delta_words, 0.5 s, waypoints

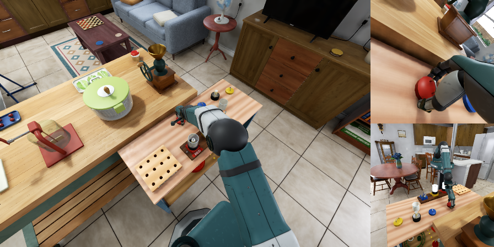R -29 790 544, 0 100 2, -31 -2 95, 52, tips 15 10 124, 24 76 125, 7 77 125. Base. Head 50 57. Camera 805, 0 84 54, 100 0 0

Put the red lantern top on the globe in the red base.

R right 6 up 48 near 15 tipaway 0 close 18t501515499i499493499m499493499 B500500500
